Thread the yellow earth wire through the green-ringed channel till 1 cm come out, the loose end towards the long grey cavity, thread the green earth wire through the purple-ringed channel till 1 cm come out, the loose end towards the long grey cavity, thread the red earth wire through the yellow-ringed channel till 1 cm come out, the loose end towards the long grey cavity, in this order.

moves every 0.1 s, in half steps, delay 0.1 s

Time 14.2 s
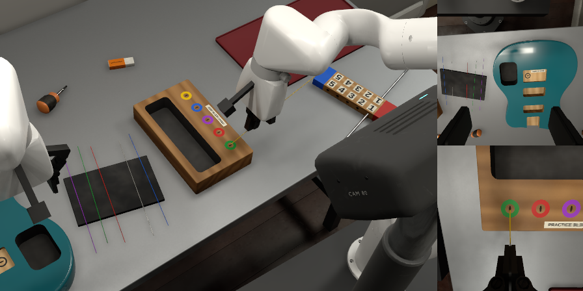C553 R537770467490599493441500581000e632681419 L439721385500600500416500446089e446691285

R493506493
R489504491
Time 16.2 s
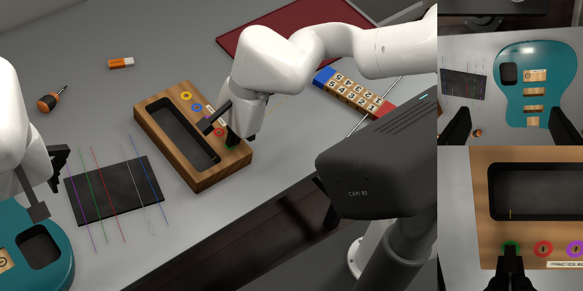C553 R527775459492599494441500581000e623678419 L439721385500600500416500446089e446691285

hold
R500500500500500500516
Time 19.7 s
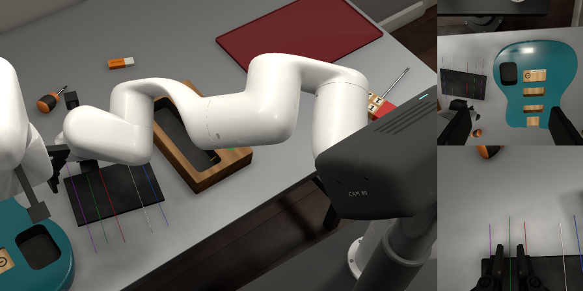C553 R449775446484588544594500534016e560695403 L439721385500600500416500446089e446691285

R500516500500498500500
R500532500
R500544500
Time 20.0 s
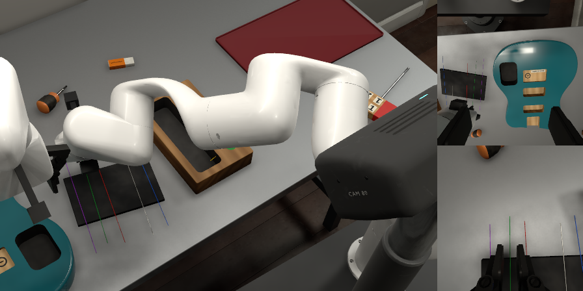C553 R449776446483588544594500535016e560695404 L439721385500600500416500446089e446691285

R500538500
R498526500
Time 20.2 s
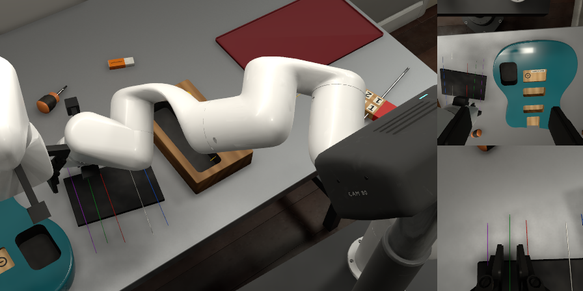C553 R449780446484588544594500535016e559696403 L439721385500600500416500446089e446691285

R502522502
R500510500
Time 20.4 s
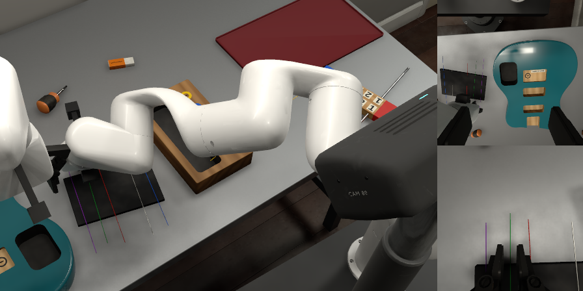C553 R449783446484588544594500535016e558697403 L439721385500600500416500446089e446691285

R500504500
hold
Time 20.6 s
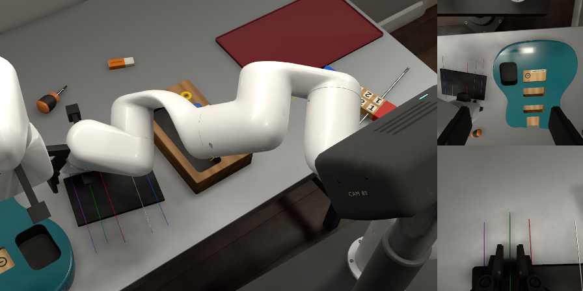C553 R449785446483588544594500535016e558697403 L439721385500600500416500446089e446691285

R500502500500500500484
hold
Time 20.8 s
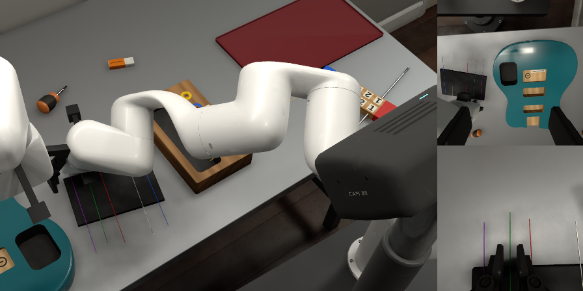C553 R449785446483588544594500535016e558697403 L439721385500600500416500446089e446691285

hold
hold
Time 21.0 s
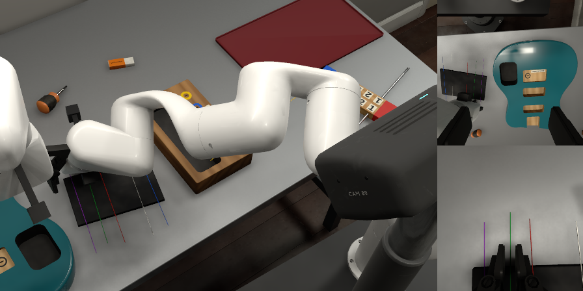C553 R449785446483588544594500535006e558697403 L439721385500600500416500446089e446691285

hold
hold
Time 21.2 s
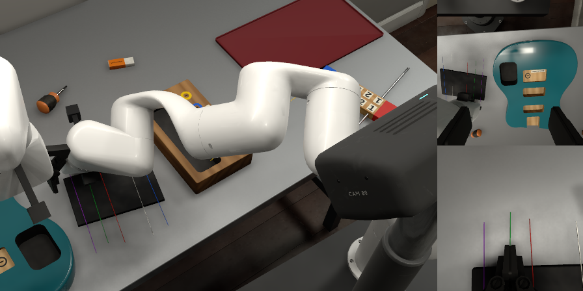C553 R449785446483588544594500535000e558697403 L439721385500600500416500446089e446691285

R500488500
R502476502
R509452505
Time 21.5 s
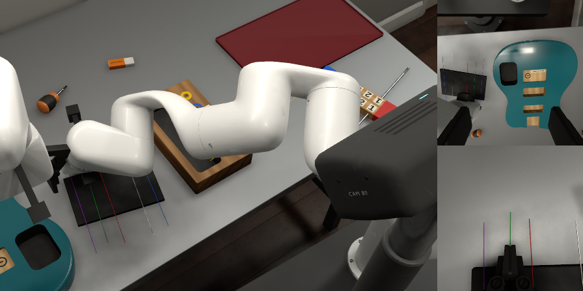C553 R449785447484588544594500535000e558697403 L439721385500600500416500446089e446691285

R517442508
R521446510
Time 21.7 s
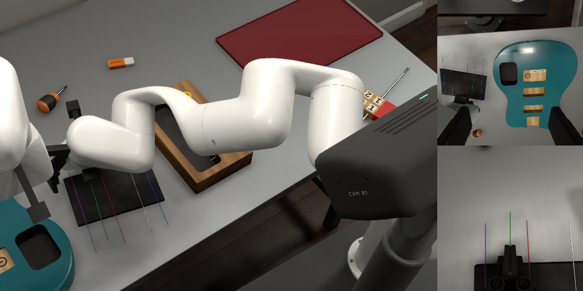C553 R449781447483588544594500535000e560696403 L439721385500600500416500446089e446691285

R521462510
R515482506
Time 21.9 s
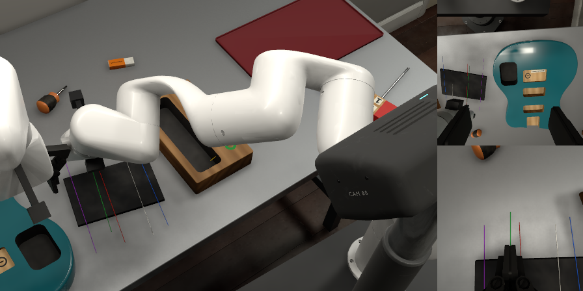C553 R451774448483588544594501535000e563693404 L439721385500600500416500446089e446691285

R504490504
hold
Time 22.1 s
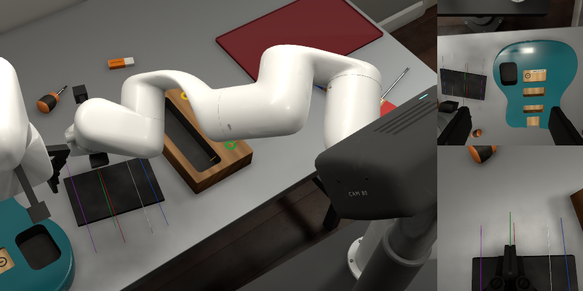C553 R453772449483588544594501535000e565691405 L439721384500600500416500446089e446691285

hold
hold
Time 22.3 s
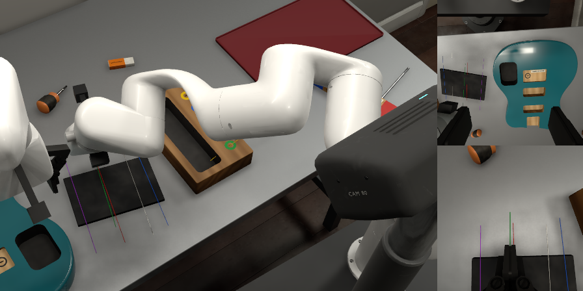C553 R453772449483588544594500535000e565691405 L439721385500600500416500446089e446691285

hold
R515486506498488498500
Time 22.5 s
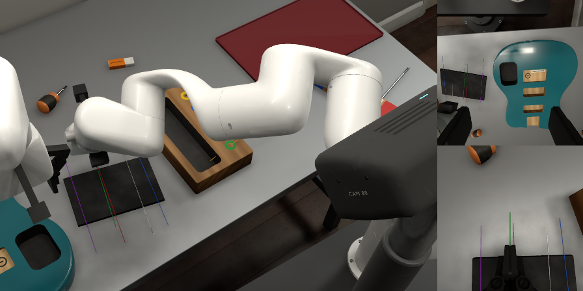C553 R453772449483588544594500535000e565691405 L439721385500600500416500446089e446691285

R534474516496474496500
R560466535492456497500
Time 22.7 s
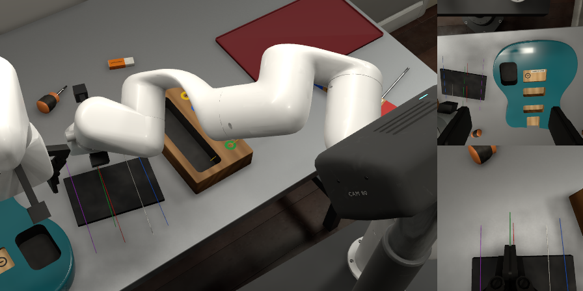C553 R454772449483589543593500538000e566691405 L439721385500600500416500446089e446691285

R579476541489442493500
R592484546489434491500
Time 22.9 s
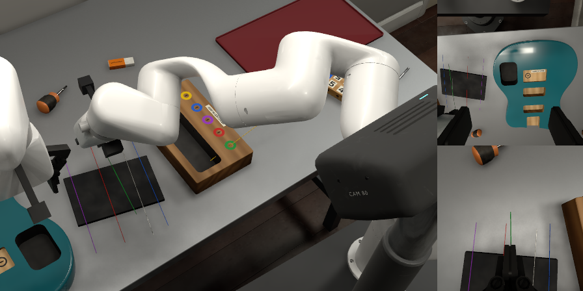C553 R459768452478590539587500550000e573686408 L439721385500600500416500446089e446691285

R592486544489432491500
R591494542491434491500
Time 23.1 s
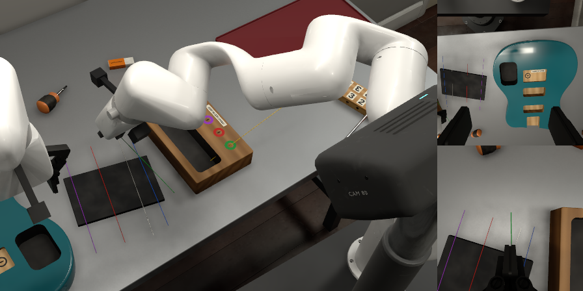C553 R468766457473592530573499568000e582681413 L439721384500600500416500446089e446691285

R594494546491434489500
R592496546493434489500
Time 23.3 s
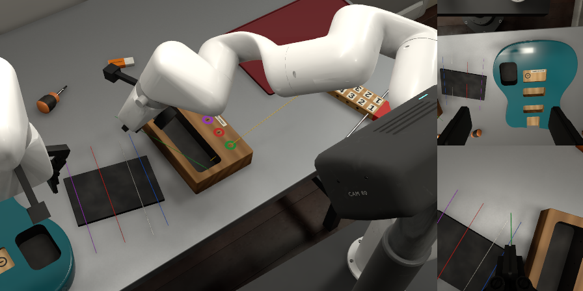C553 R477765461470593521555499583000e591679415 L439721384500600500416500446089e446691285

R592498544494432487500
R594500546496432486500
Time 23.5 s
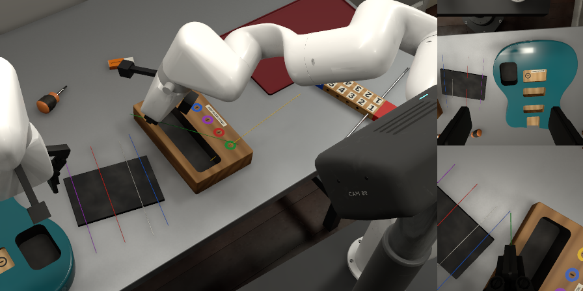C553 R486765465470595512535499594000e597678417 L439721385500600500416500446089e446691285

R592500546496434486500
R594504548498432484500
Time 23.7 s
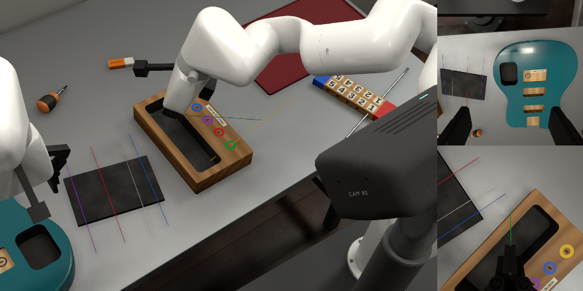C553 R496765470473596504512499599000e601677417 L439721385500600500416500446089e446691285

R590504546500434486500
R585506543503438488500
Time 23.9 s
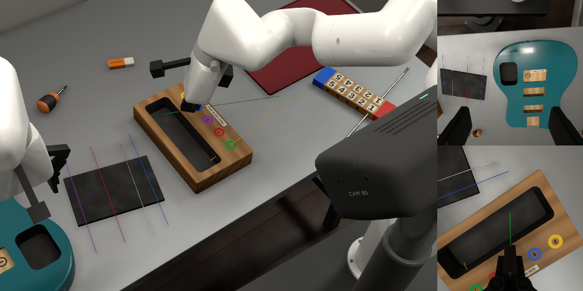C553 R505765474477597498489500599000e603677418 L439721385500600500416500446089e446691285

R579508539505444487500
R562512531505452489500
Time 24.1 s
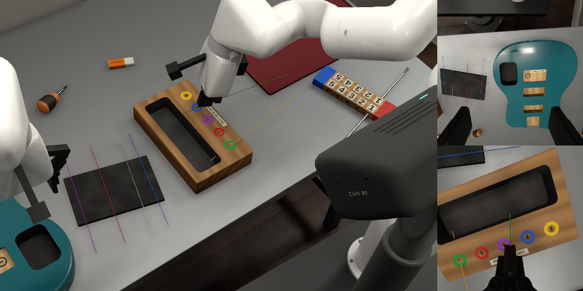C553 R514766479482598494468500595000e605677418 L439721385500600500416500446089e446691285

R547512525503462492500
R530514517501474494500
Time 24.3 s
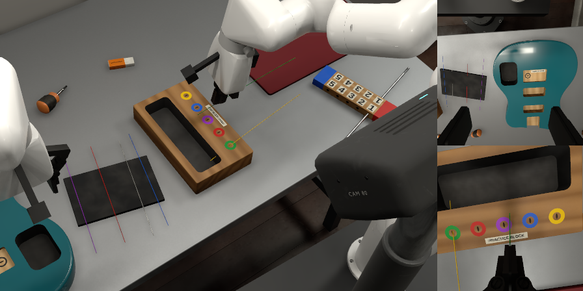C553 R520767482486599493452499588000e606677418 L439721384500600500416500446089e446691285

R517512508502486496500
R506508503502494498500
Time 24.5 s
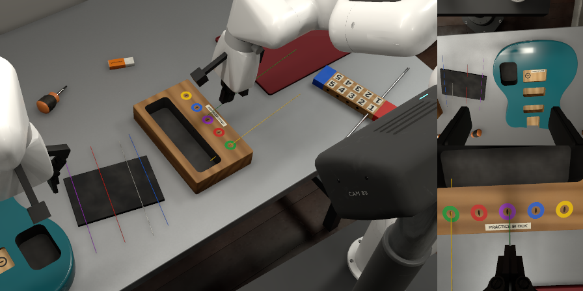C553 R524768484489599492443500582000e606677419 L439721385500600500416500446089e446691285

hold
hold
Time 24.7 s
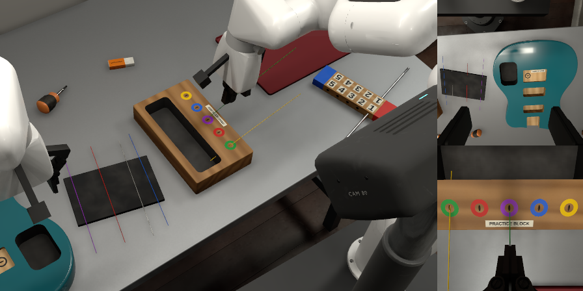C553 R525769484490599493441500581000e606677419 L439721385500600500416500446089e446691285

hold
hold
R496502496
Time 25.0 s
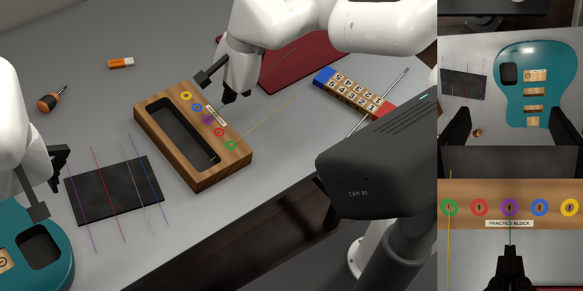C553 R525769484490599493441500581000e606677419 L439721385500600500416500446089e446691285

R493506493500502500500
R493510493
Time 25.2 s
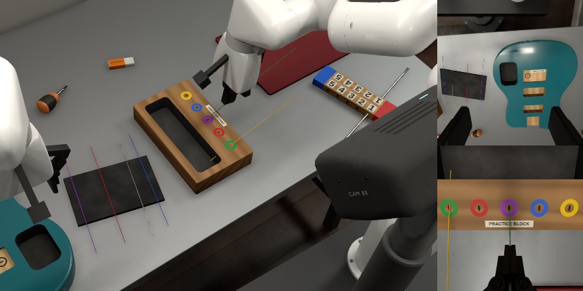C553 R524769484490599493441500581000e605677419 L439721385500600500416500446089e446691285

R498512496
R498508498
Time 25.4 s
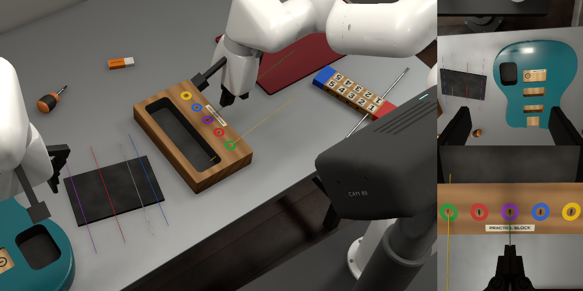C553 R524770483490599493441500581000e605677419 L439721385500600500416500446089e446691285

R493506495
R489504491
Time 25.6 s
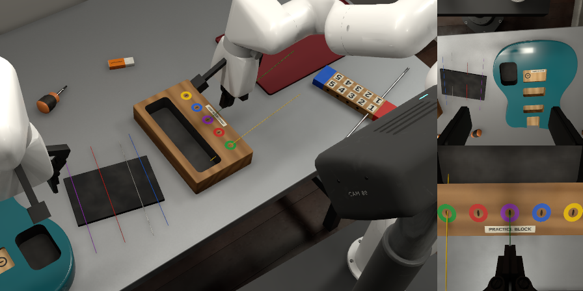C553 R524771483490599493441500581000e605677419 L439721385500600500416500446089e446691285

R487506491
R493504495
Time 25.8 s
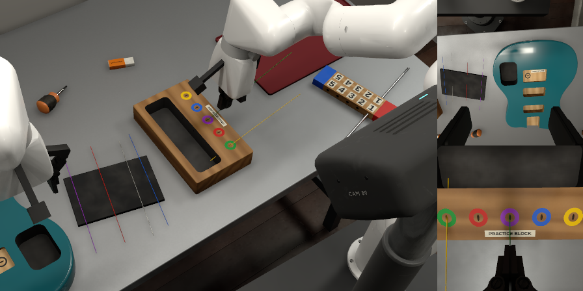C553 R522772482490599493441500581000e604677419 L439721385500600500416500446089e446691285

hold
R500498498
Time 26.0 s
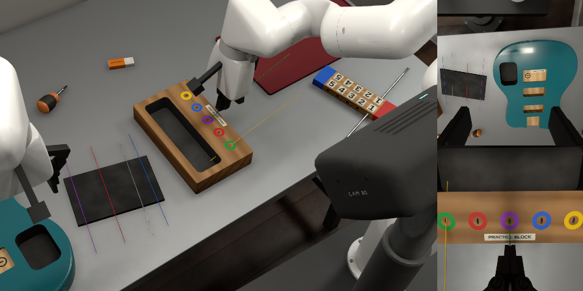C553 R522772482490599493442500581000e603677419 L439721385500600500416500446089e446691285

hold
hold
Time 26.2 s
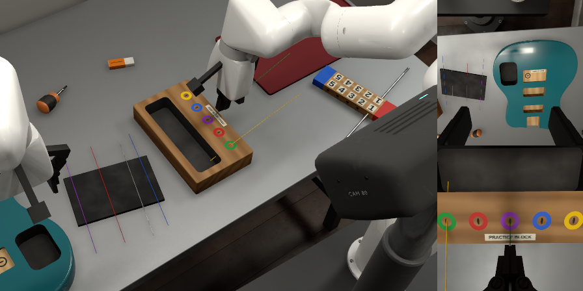C553 R522772481490599493442500581000e604677419 L439721385500600500416500446089e446691285

R496502498
R491504495502500498500
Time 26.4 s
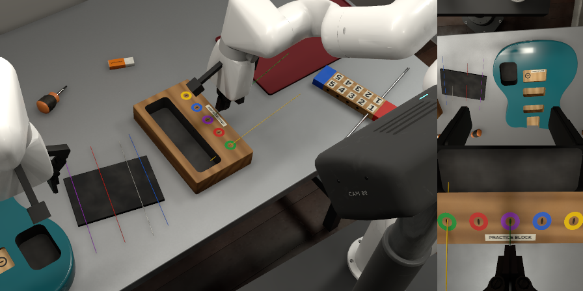C553 R522772481490599493441500581000e604677419 L439721385500600500416500446089e446691285

R485506488
R480508484502500498500
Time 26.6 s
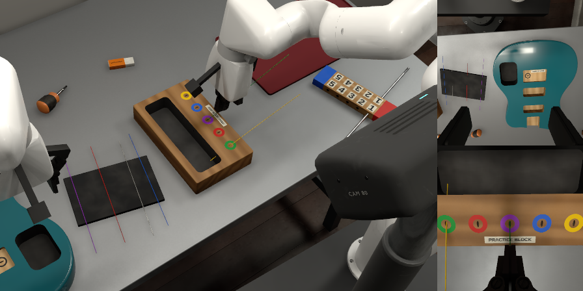C553 R521772481491599493441500581000e603677419 L439721385500600500416500446089e446691285

R478510484502500498500
R478510486504500496500
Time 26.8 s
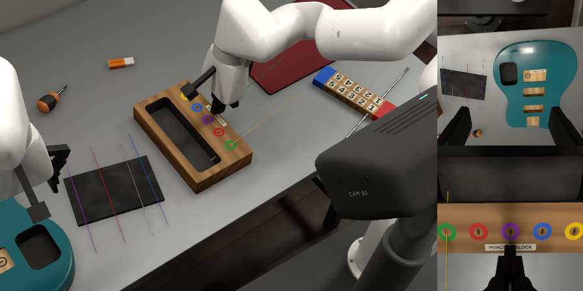C553 R518773479492599494441500581000e602677419 L439721385500600500416500446089e446691285

R480508486
R485506488502500498500
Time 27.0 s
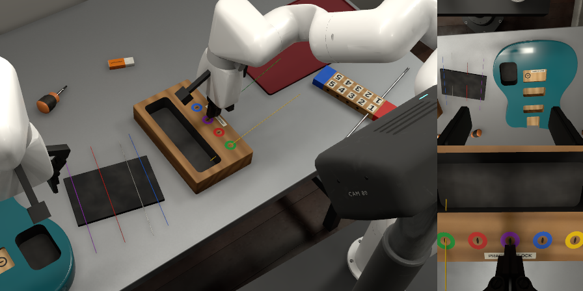C553 R516774478493600495441500581000e600677419 L439721385500600500416500446089e446691285

R487506491502500498500
hold
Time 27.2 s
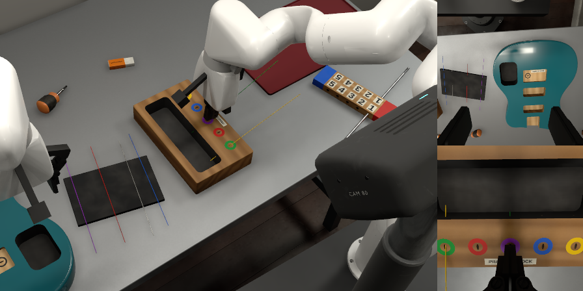C553 R515775476494600495442500581000e599678419 L439721385500600500416500446089e446691285

R498502498
hold
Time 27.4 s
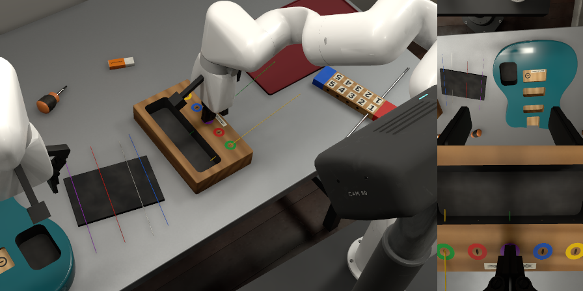C553 R514775476494600496441500581000e598678419 L439721385500600500416500446089e446691285

hold
R500500500500500500516
hold
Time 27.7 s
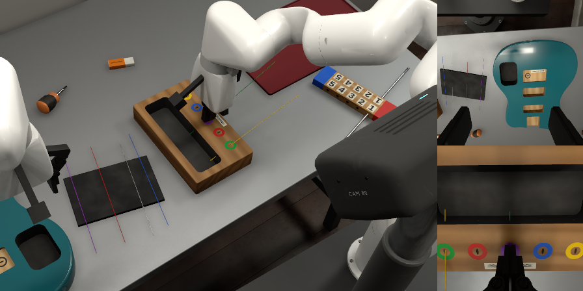C553 R514775476494600496441500581000e598678419 L439721385500600500416500446089e446691285

hold
hold
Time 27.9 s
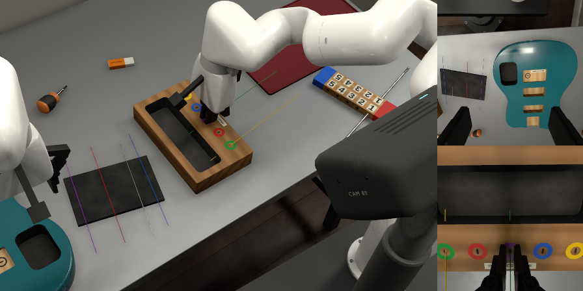C553 R514775476494600496441500581015e598678419 L439721385500600500416500446089e446691285

hold
hold
